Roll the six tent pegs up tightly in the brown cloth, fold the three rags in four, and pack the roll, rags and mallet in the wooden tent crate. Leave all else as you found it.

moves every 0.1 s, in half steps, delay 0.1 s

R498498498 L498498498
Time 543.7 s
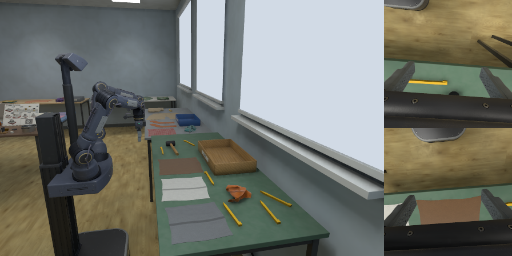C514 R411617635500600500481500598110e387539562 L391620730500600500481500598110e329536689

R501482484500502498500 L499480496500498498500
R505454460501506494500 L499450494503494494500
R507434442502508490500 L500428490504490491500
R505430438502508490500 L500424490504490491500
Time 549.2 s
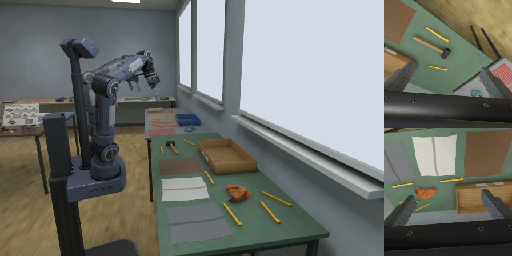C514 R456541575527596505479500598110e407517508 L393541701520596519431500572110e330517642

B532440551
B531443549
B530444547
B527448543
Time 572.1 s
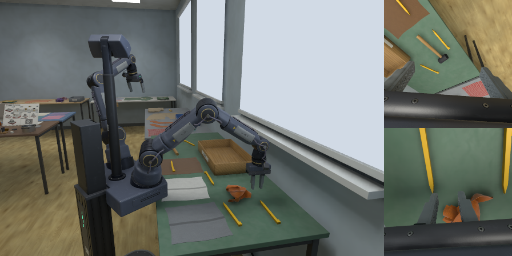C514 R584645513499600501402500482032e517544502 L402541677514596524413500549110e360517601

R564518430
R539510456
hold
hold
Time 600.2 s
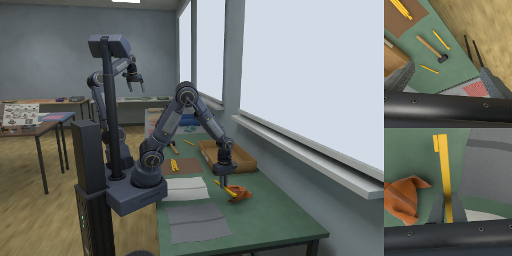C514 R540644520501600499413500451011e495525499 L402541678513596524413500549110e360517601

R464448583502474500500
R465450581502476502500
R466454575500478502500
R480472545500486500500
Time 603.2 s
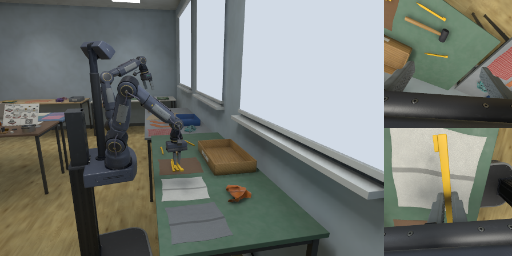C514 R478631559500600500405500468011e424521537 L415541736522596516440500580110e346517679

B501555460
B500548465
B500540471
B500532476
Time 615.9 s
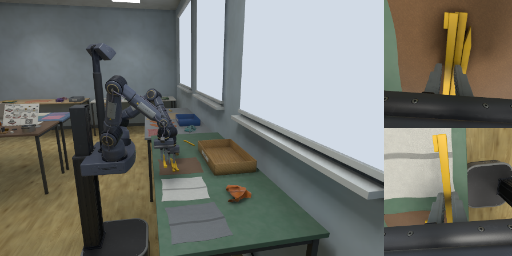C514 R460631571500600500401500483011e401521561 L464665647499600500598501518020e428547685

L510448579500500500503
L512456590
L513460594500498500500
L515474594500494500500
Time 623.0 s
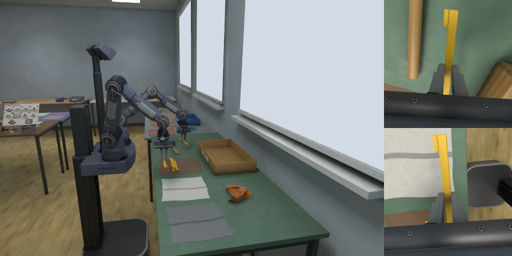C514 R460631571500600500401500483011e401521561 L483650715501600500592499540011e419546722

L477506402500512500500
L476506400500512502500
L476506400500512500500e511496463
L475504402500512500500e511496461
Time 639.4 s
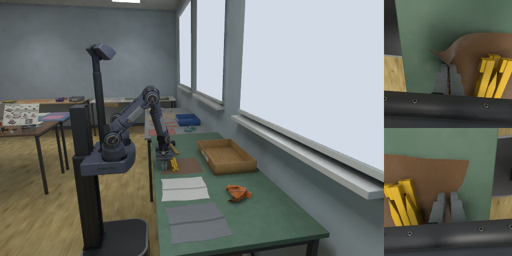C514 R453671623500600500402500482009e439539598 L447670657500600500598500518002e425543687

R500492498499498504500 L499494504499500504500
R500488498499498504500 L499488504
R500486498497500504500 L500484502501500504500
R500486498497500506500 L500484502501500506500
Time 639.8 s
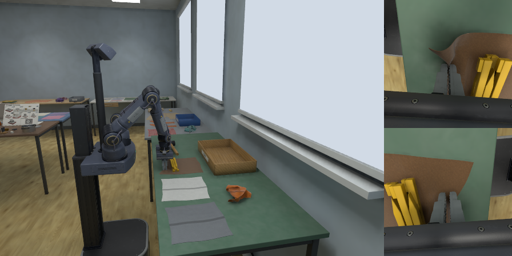C514 R454669623497600500402498481005e439539595 L447669657498600499598502518002e425543689

R502486500499500506495 L502486502499498506500
R504486501499500506500 L504488503499498506500
R506488501499500506500 L504488501499500508500
L502492500
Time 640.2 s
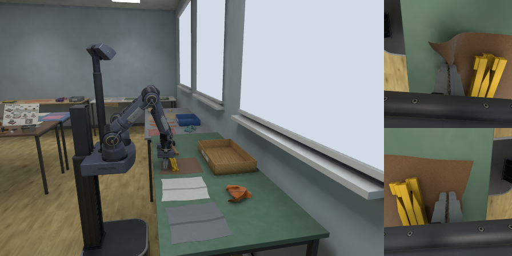C514 R455666623493600498402493481003e439539591 L448666658493600499598507519002e425543693

R500498500500500502500
hold
hold
R496498501501500496513
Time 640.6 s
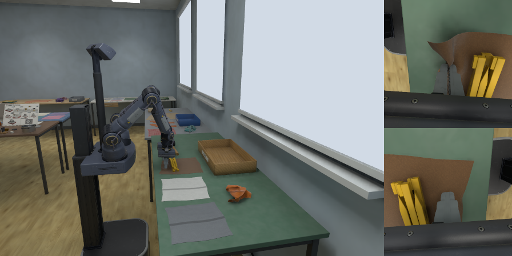C514 R455666623491600498402491481000e440539590 L449666658491600498598509519002e425543694

R496498501501500494527
R496498501501500492500
R494498499501500492537
R494498501501500492500
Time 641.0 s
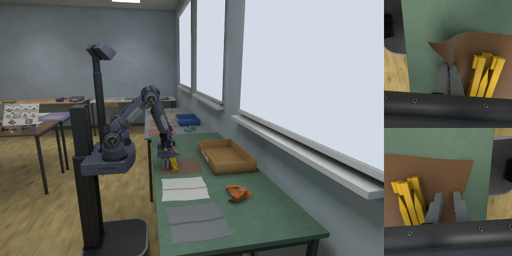C514 R455665623496600499402496481025e438538591 L449666658491600498598509519002e425543694

R496500499501500492510
R492504499
R488508498
R490508500
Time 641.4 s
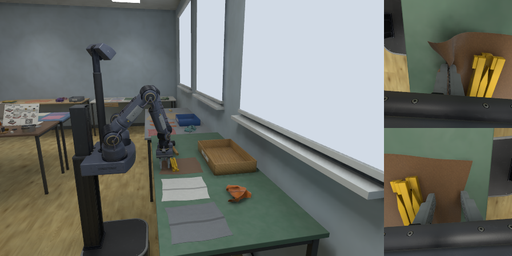C514 R454666623500600500402500481042e437536594 L449666658491600498598509519002e425543694

hold
hold
hold
R498502500
R500508500
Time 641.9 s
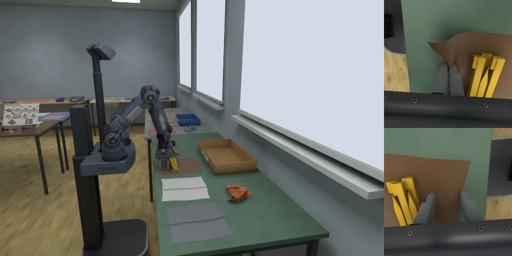C514 R453667623500600500402500481042e437537595 L449666658491600498598509519002e425543694

R500510500
R498508500500500498500
R498508500
R498508500
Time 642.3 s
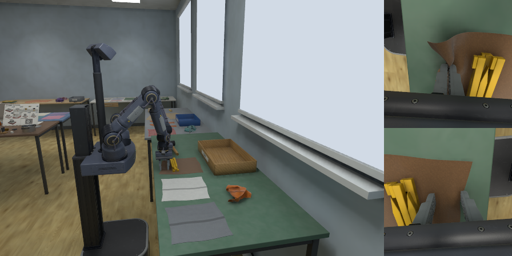C514 R453669623500600500402500481042e438538596 L449666658491600498598509519002e425543694

hold
R498502500
hold
hold
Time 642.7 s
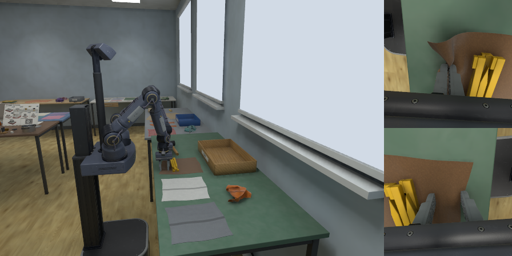C514 R453670623500600500402500481042e439538597 L449666658491600498598509519002e425543694

hold
R498500500
R498502500
R498502500
R498502500
R498504500
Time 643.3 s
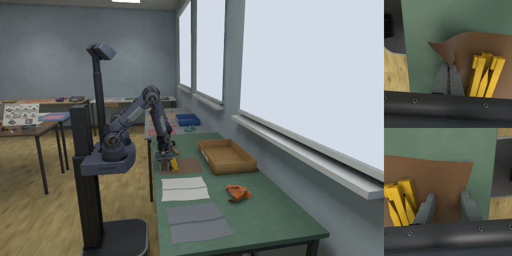C514 R453671623500600500402500481042e439539597 L449666658491600498598509519002e425543694

R498504500500502500495
R498502500
hold
hold
R498502500500500498496
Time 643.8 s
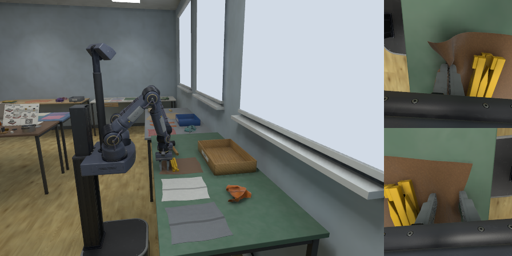C514 R453671623500600500402500482037e439539597 L449666658491600498598509519002e425543694

R500502500
R502502500500500500496
hold
R502502500500500500496
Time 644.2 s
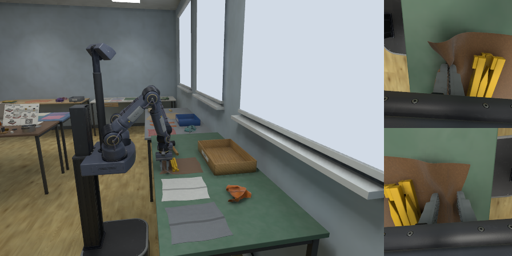C514 R453671623500600500402500482029e439539597 L449666658491600498598509519002e425543694

R502504500 L498498500
R502502500500500498496
R502502500
R502502500500500500496
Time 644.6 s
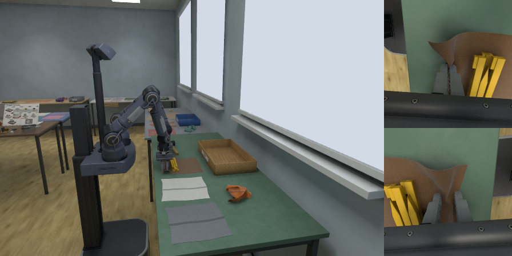C514 R454671623500600500402500482022e439539597 L449666658491600498598509519002e425543694

R502504500
R502502500500500500496
R504502503
R502502502500498498496
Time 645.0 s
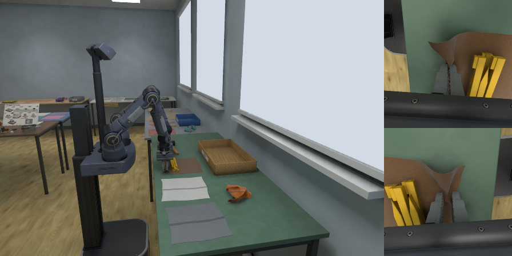C514 R454671623500600500402500482014e440539597 L449666658491600498598509519002e425543694

R502502500
R502504500500500500497
R502502500
R502502500500500500497
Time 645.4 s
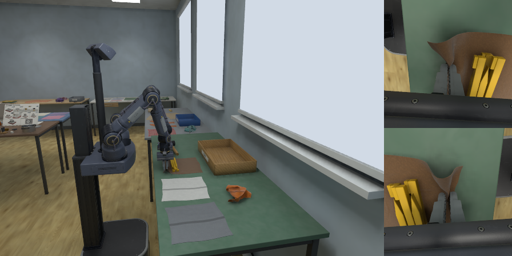C514 R455671623500600500402500482007e440540597 L449665658491600498598509519002e425543694

R502502500
R500504500
R502504500
hold
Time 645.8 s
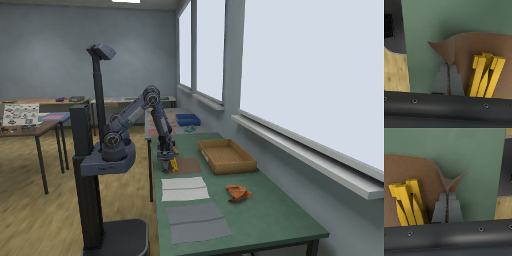C514 R456671623500600500402500482002e440540597 L449665658491600498598509519002e425543694

R502502500
hold
hold
R500504500
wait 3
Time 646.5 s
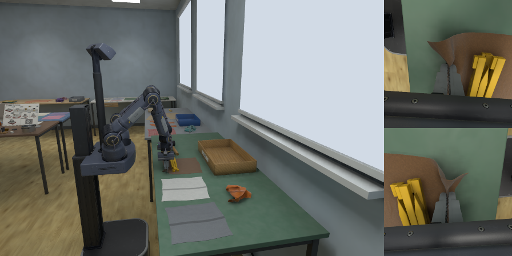C514 R456671624500600500402500482002e440540596 L449665658491600498598509519002e425543694

R502496498500500502500 L502494500499500504500
R504488499499500506500 L506488501499500508500
R506484501498500512500 L510486502498500512500
R504484501497500514500 L508486501497502514500
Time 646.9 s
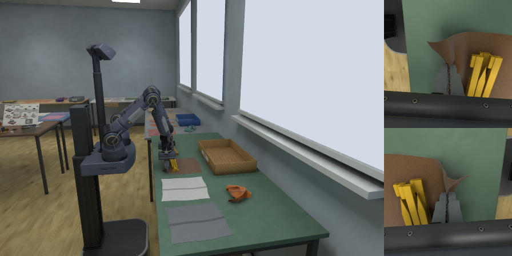C514 R457669623497600499402497482002e441540594 L450664658488599498597513519002e426544696

R506486501497500516500 L508488501497500514500
R506486501497500516500 L510488502497500514500
R506486501497500516500 L510490502497500514500
R508488503497500518500 L510492502497500516500
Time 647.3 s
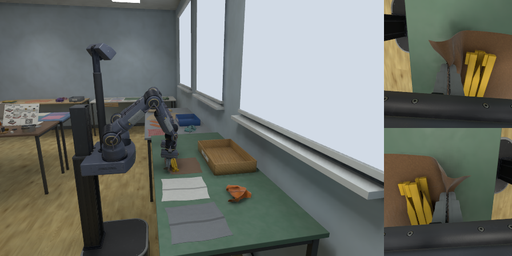C514 R459666624485599497403485482002e443543589 L452662658477597496596523518002e428547700

R508490503497500518500 L511494504497500516500
R508490503497500518500 L512494502497500516500
R508490501497500516500 L512494502497500516500
R508490501497500518500 L512494502497500516500
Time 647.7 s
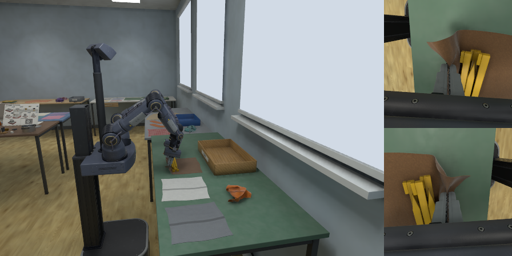C514 R461664624473596495406472482002e446547587 L455660659466594494592535517002e431552701

R508492501497500518500 L509494504496500513500
R509492504497500518500 L509496504495500515500
R509494504495500515500 L511498504497500516500
R510496502495500515500 L512500502497500516500
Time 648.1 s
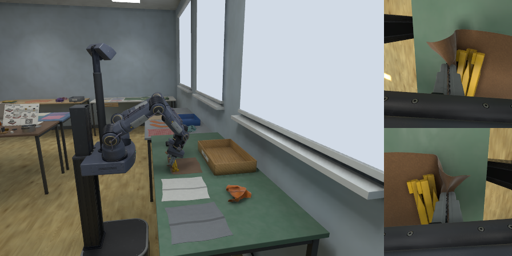C514 R463662625460592493410460483002e449552588 L458659660455589491588546516002e434558702

R508496501497500516500 L512500502497500514500
R510494502497500518500 L511500504497500516500
R510496502497500518500 L512500502497500516500
R510498502497500518500 L512502502497500516500
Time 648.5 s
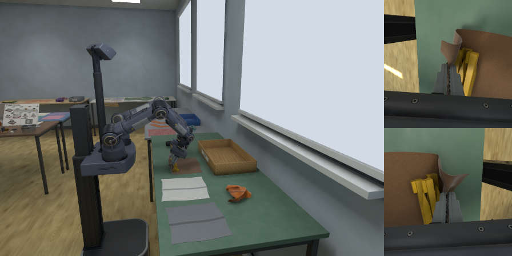C514 R466662625449586490416448484002e453558590 L461660660445583490582556515002e438565701

R508500503497500516500 L512504502497500514500
R509502504497500518500 L509504504497500514500
R512502502497500518500 L509504504497500514500
R510504502497500518500 L510506502497500514500
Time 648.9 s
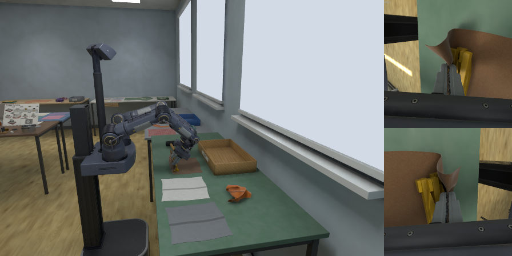C514 R468662626439578488423438486002e456565593 L463660661437576488575565514002e441573699

R510504502497500516500 L512508502498500512500
R510504502497500514500 L510506502498500512500
R504502503496500509500
R500500502
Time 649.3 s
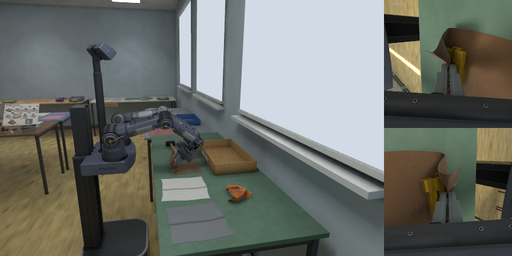C514 R471663626430570487431429487002e459575596 L466662661430570487569571513002e443583696

L498498502500500500500
hold
hold
hold
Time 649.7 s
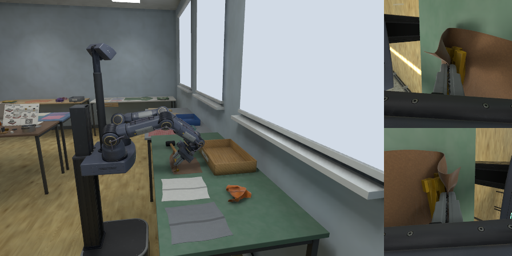C514 R471663626429570486432428488002e460576597 L466662661430570487568572513002e444584696

hold
L496496499500500498505
L494494499500500498508
L492492499501500496500
L492494499501500496514
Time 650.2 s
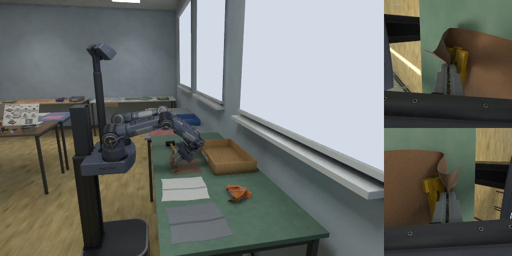C514 R471663626430570486431428488002e460576597 L466662661430570487569571513004e443583696

L494494499501500496500
L494494499
L496496499500500498500
hold
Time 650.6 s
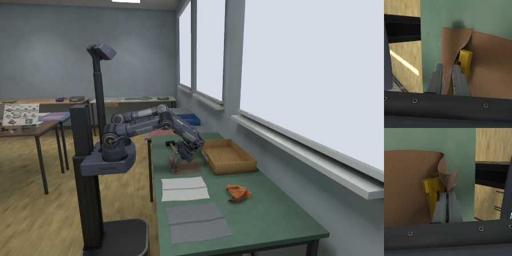C514 R471663626430570486431428488002e460576597 L465661661432572487571569513016e443580697

hold
hold
hold
L500500500502500490500
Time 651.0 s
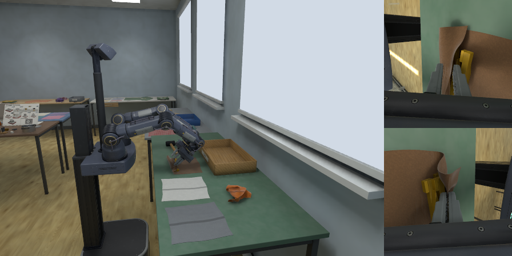C514 R471663626430570486431428488002e460576597 L465661661432572487571569513016e443579697

L502500500504500480504
L504498503504500476500
L506500503506500477506
L506500501506500479500
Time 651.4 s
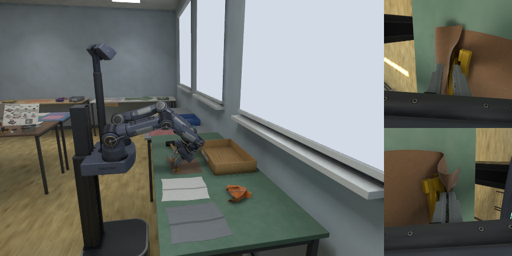C514 R471663626430570486431428488002e460576597 L466661661442581489579559515016e441573699

L504500501504502478504
L504500503504500476500
L506500503504500476500
L508500501504500476500
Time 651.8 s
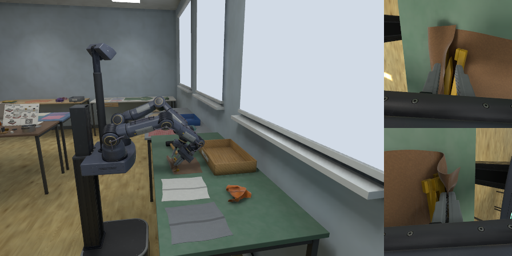C514 R471663626430570486431428488002e460576597 L467661661456590492588544517024e438565700

L508502501504500478500
L510502502504500478500
L509502504504500476500
L510502502504500476500
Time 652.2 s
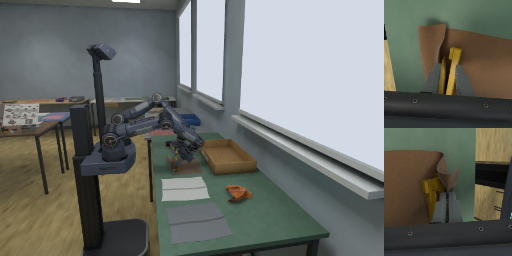C514 R471663626430570486431428488002e460576597 L469662662472596495594529518024e435559700

L510502502504500476500
L510502502504500478500
L510502502504500478500
L510500502504500476500
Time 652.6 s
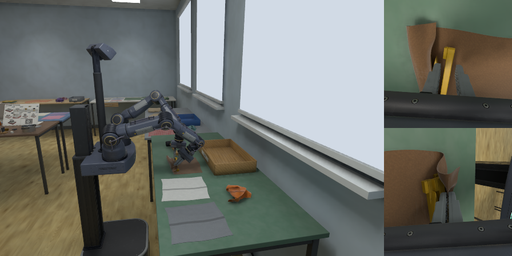C514 R471663626430570486431428488002e460576597 L472663662488599498598512518024e432553699

L510500502504500478500
L506500501503500486500
hold
hold
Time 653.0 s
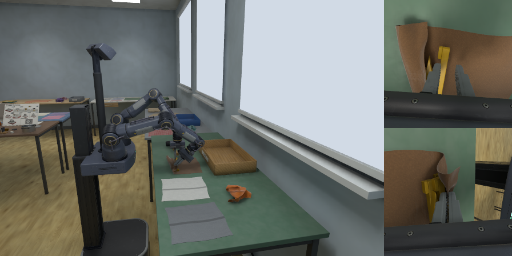C514 R471663626430570486431428488002e460576597 L474663662500600500598500519024e429549696

hold
hold
hold
hold
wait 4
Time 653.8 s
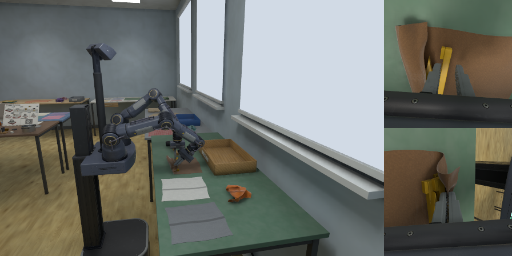C514 R471663626430570486431428488002e460576597 L474663663500600500598500518024e429549696

hold
hold
hold
hold
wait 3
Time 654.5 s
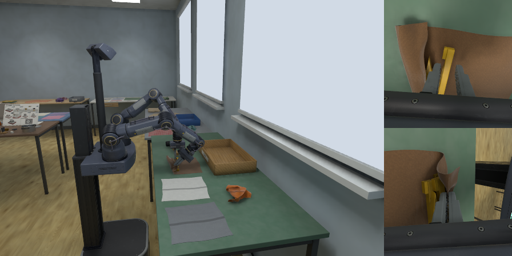C514 R471663626430570486431428488002e460576597 L474663663500600500598500518024e429549696

hold
L492492501500500500508
L488488500500500500515
L486486497
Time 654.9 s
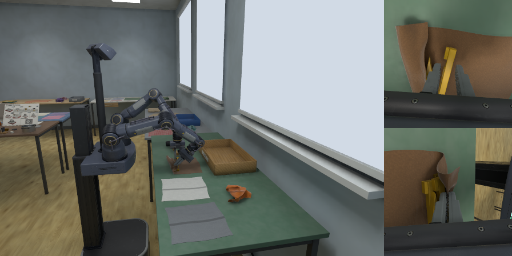C514 R471663626430570486431428488002e460576597 L473663663500600500598500518024e429548696

L486486497500500500527
L484488497
L484494497500500498515
L482496497
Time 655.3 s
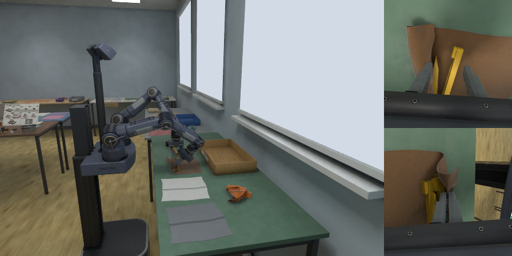C514 R471663626430570486431428488002e460576597 L471660662500600500598500518051e427546696

L482496497501500496513
L482496497
L480498496500500498513
L480498496500500498500
